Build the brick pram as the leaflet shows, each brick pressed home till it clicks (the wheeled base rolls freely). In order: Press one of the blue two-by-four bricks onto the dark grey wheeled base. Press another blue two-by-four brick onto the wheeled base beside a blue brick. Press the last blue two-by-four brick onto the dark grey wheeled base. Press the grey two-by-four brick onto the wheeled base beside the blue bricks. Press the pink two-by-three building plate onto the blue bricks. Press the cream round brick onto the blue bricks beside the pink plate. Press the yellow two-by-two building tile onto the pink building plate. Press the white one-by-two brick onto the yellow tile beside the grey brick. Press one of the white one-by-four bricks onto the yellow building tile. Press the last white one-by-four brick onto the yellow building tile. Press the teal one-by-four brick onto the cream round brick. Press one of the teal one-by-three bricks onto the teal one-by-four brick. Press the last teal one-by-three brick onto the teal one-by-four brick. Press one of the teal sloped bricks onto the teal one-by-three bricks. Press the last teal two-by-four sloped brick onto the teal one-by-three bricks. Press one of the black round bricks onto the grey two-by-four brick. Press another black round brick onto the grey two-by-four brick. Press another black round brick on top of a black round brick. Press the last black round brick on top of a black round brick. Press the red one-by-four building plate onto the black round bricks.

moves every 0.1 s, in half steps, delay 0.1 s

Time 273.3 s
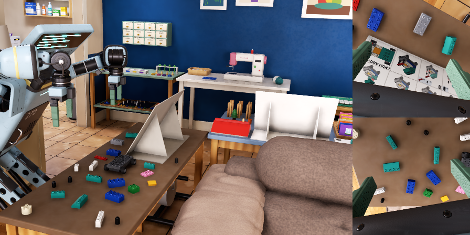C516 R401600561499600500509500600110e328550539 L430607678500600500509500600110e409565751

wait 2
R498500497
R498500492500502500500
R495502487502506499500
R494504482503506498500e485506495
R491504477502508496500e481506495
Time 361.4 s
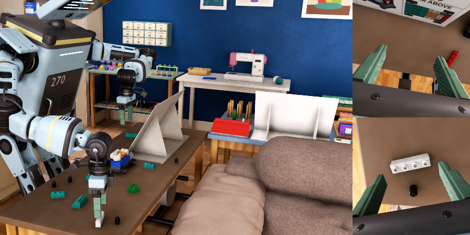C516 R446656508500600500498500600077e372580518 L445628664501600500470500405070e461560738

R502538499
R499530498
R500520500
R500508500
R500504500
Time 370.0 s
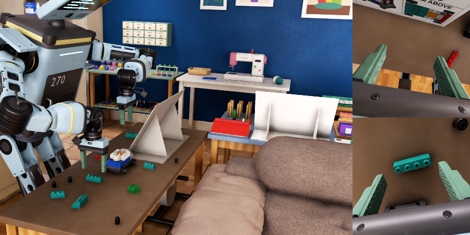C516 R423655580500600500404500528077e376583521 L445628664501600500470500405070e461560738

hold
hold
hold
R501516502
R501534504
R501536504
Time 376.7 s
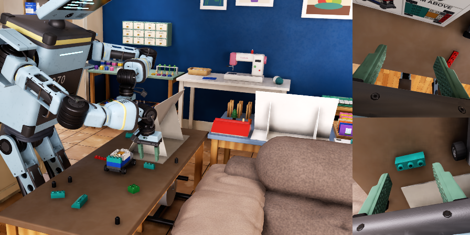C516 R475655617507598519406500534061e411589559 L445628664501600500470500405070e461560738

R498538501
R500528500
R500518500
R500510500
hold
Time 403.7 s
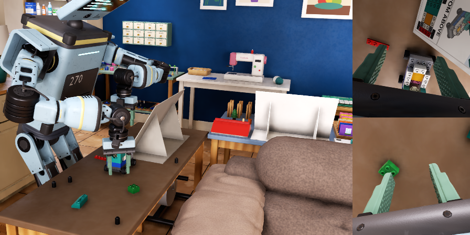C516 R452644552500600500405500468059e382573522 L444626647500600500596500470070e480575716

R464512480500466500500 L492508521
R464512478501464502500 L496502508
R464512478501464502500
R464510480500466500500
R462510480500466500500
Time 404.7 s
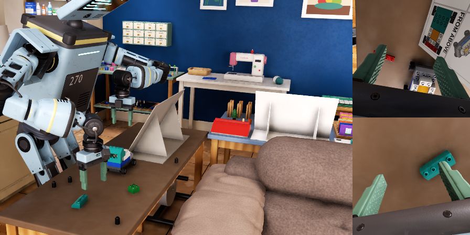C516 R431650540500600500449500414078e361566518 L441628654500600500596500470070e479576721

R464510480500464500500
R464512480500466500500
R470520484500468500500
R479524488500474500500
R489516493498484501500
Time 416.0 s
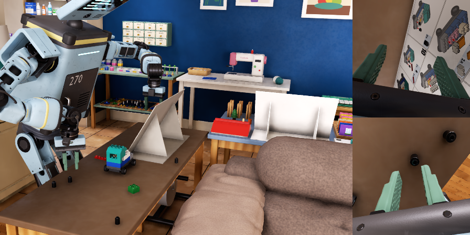C516 R401654576500600500408500460030e355571519 L474628724500600500596500471070e440554793

R497506497 L511502555
L505500530
R500500500
hold
hold
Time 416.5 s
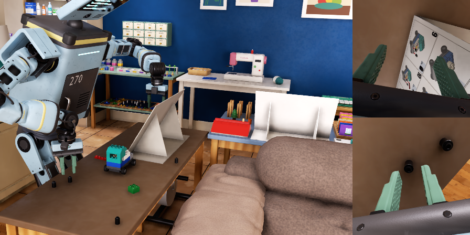C516 R400656576500600500409500458030e355571519 L476628734500600500596500470070e435552796

hold
R502506506
R505512509
R504520505
R501524502
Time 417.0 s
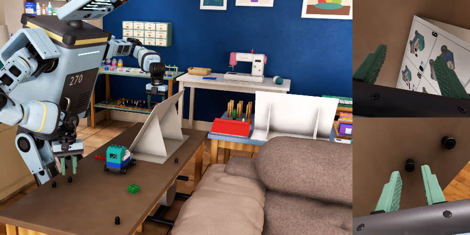C516 R400657577500600500409500458030e356573520 L476628734500600500596500470070e435552796

R498526501
R500524500
R500518500
R500510500
hold
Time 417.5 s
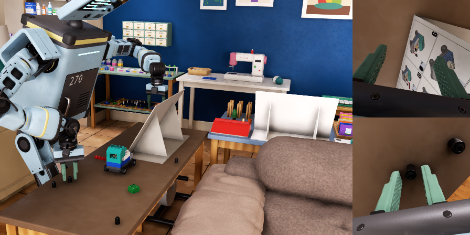C516 R400663577500600500409500458030e357576521 L476628734500600500596500470070e435552796

hold
R500500500500500500470
hold
hold
hold
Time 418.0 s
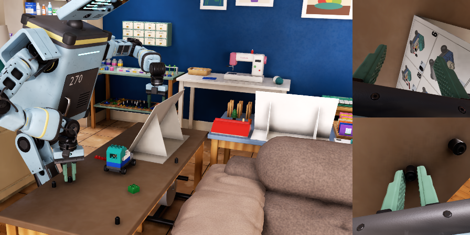C516 R400664577500600500409500458015e358576521 L476628734500600500596500470070e435552796

R502496499
R506480500500498500500
R518462503500494500500
R547456508500486500500e535496497
R574458515500480500500e561506502
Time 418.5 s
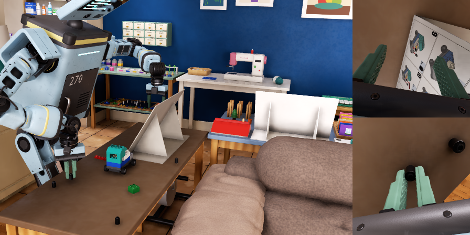C516 R402659577500600500410500456014e358575520 L476628734500600500596500470070e435552796

R590458514500476500500
R595456514500474500500
R592454519500476500500
R590452526500476500500
R583450539500474500500
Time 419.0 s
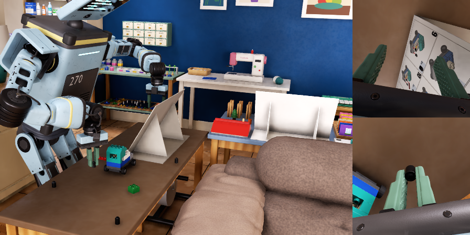C516 R428646582500600500423500436014e382577523 L476628734500600500596500470070e435552796

R572446551500474500500
R554444567500476500500
R537446578500476500500
R519450586499474498500
R504454593500474500500e579494553
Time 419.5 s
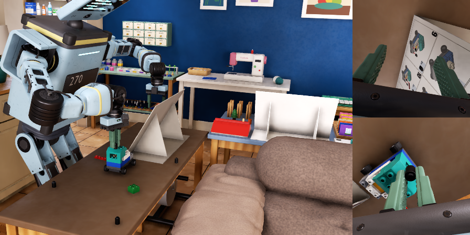C516 R443633597500600500439500421014e401577531 L476628734500600500596500470070e435552796

R493466599500476500500e577496560
R489482600500474500500
R488516590500474500500
R490550576500476500500
R493578552502480499500 L500500500
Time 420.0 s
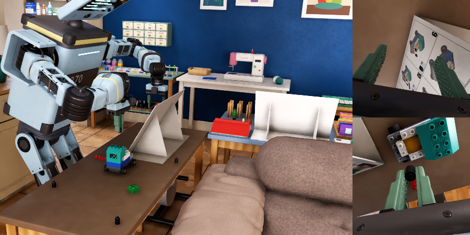C516 R442627623500600499461500408014e421579548 L476628734500600500596500471070e435552796

R496588528502486499500
R497578511500492500500
R499558503
R500530500
hold
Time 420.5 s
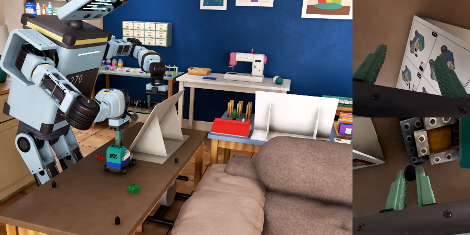C516 R440646631500600500472500404014e421589556 L476628734500600500596500470070e435552796

hold
R504504492
R508506485
R507508487
R503508495
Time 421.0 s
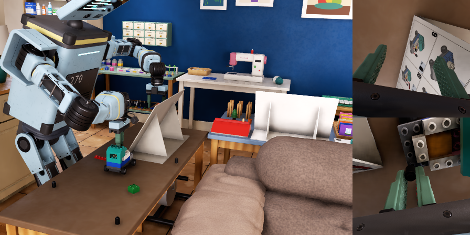C516 R441648629500600500472500404014e419589554 L476628734500600500596500471070e435552796

R499508498
R500508500
R500510500
R500512500
hold
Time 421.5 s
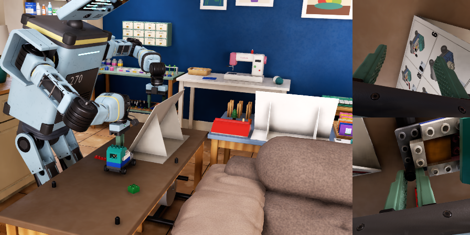C516 R441651629500600500472500404014e419590555 L476628734500600500596500471070e435552796

hold
R499506498
hold
L501498491
L504492474498500501500
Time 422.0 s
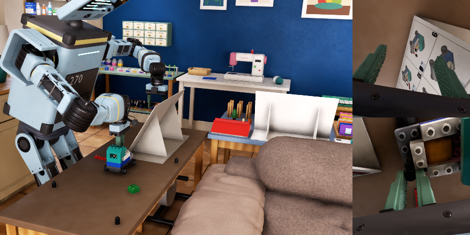C516 R441651629500600500472500404014e419590554 L476628734500600500596500471070e435552796

L507482450496500501500
L507474429496498501500e554506471
L504466413496498501500e564504463
L500456408496500501500e569500453
L495452409e571492446
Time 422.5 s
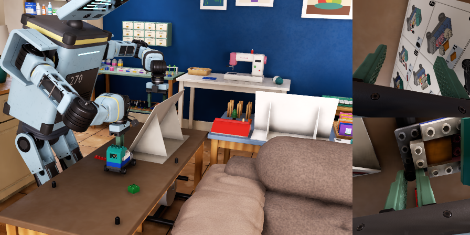C516 R441651629500600500472500404014e419590554 L477622719499600497596500471070e446554789

L491452417502500499500e570484442
L489456430504500499500e560480443
L488462447504502499500e546480452
L491472463504502499500e533484465
L493486479e518492478
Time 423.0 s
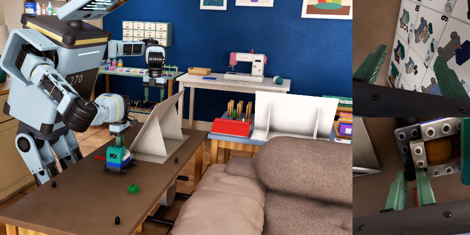C516 R441651629500600500472500404014e419590554 L474609697500600499596500470070e465549773

hold
hold
hold
hold
hold
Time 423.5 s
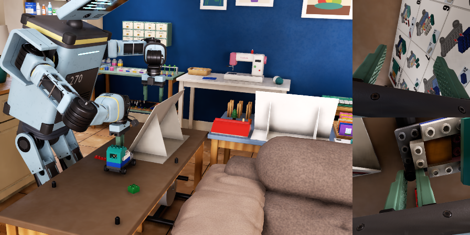C516 R441651629500600500472500404014e419589554 L474608695500600500596500470070e465549772

R500502500
R500500500501500502510
R500500500500500500509
hold
R500498500500500500500
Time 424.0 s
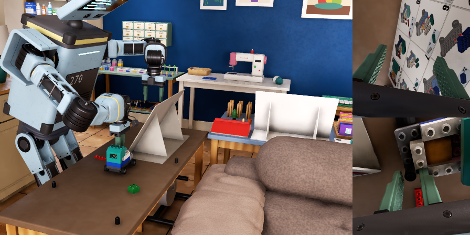C516 R442651629500600500472500404023e419590554 L474608695500600500596500470070e465549772

R500496500
R500478500 L500500500
R499456498500502500500
R499432490500508500500
R495418477500514500507
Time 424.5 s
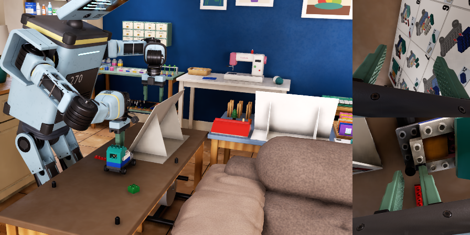C516 R441646628500600500471500404023e420587554 L474608695500600500596500470070e465549772

R487428452500524500500
R481450426501530502500
R476480409501532502500
R473504401500534500500
R469520401500534500500
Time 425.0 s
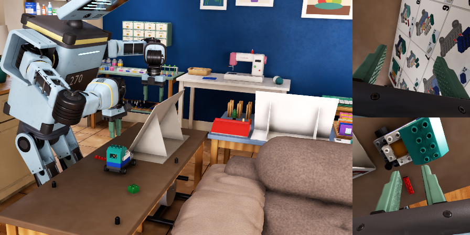C516 R438630613500600500450500413030e411579540 L474608695500600500596500470070e465549772

R466524404500534500500
R457526411498532501500
R446528416498532501500
R436528424500532500500
R428526430500534500500
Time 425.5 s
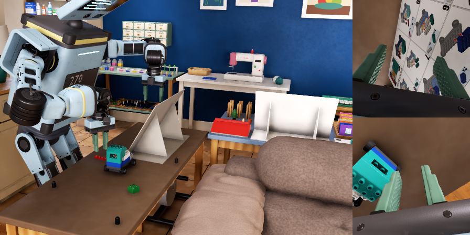C516 R425637585500600500423500436030e377574521 L474608695500600500596500470070e465549772

R420526439500534500500
R414526447500532500500
R412526452500532500500
R410528455500532500500
R414532460500532500500
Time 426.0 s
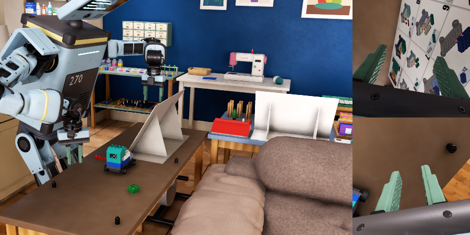C516 R405644571500600500408501461030e353564518 L474608695500600500596500470070e465549772

R426538465500530500500
R453544477500522500500
R478544490499512503500
R493528498
R499510498500502500500
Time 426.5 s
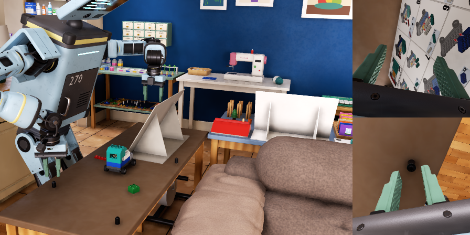C516 R388655563500600500401500483030e342557519 L474608695500600500596500470070e465549772

R500500500
hold
hold
hold
R502506506
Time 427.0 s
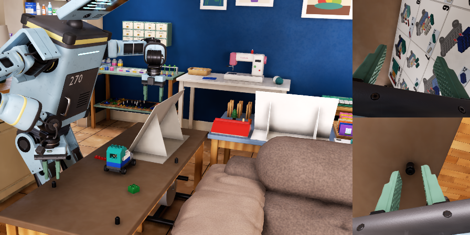C516 R388656563500600500401500484030e342557519 L474608695500600500596500470070e465549772

R503512510
R502520506
R500524500
R500526500
R500526500
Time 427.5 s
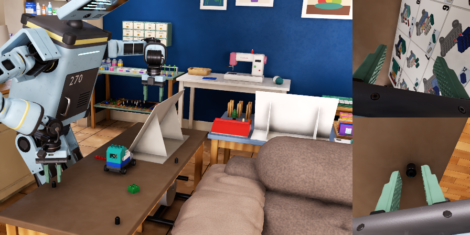C516 R389661564500600500401500484030e344561519 L474608695500600500596500470070e465549772

R500518500
R500510500
hold
hold
R502498499500500500470
hold
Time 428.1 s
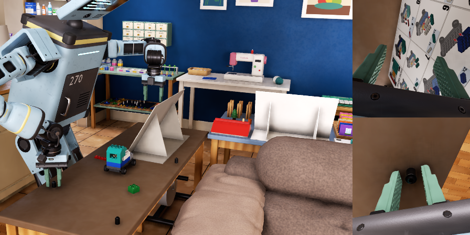C516 R389664564500600500401500484030e345563519 L474608695500600500596500470070e465549772

R500500500
hold
R500498500
R505482503500502500500
R513464508500508500500
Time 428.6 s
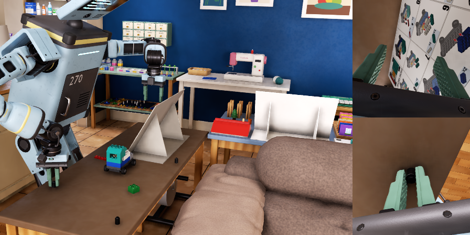C516 R389664564500600500401500484014e345563519 L474608695500600500596500470070e465549772

R536458522500518500500
R561458535500526500500
R575458544500532500500e566538498
R580458546500534500500
R580458546500534500500
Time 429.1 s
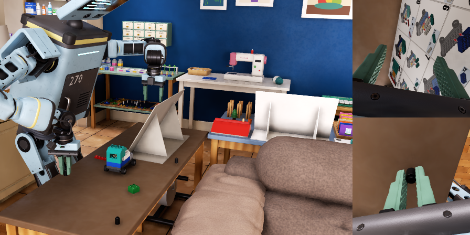C516 R401653571500600500400500503014e353567518 L474608695500600500596500470070e465549772

R578458549500534500500
R575458552500532500500
R574456554500532500500
R572456557502534499500
R570458562502534499500
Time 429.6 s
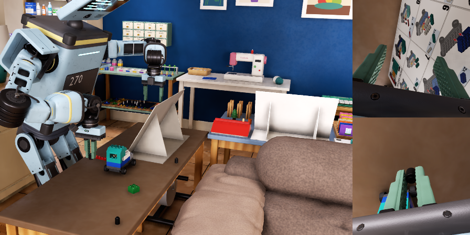C516 R422641585500600500406500534014e377578523 L474608695500600500596500470070e465549772

R565458566500534500500
R561456569500534500500e595512550
R558458572500534500500
R556460572499534498500
R556472577500534500500e586488561
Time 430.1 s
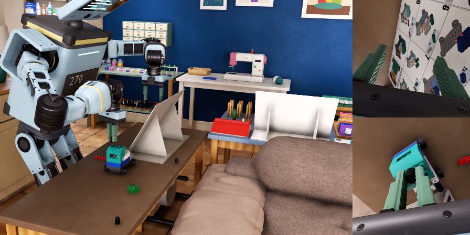C516 R440629604500600500422500562014e403583536 L474608695500600500596500470070e465549772

R556488579502532499500e580484563
R549524569501532497500
R539558557500532500500
R526578536500526500500
R514586519499518498500
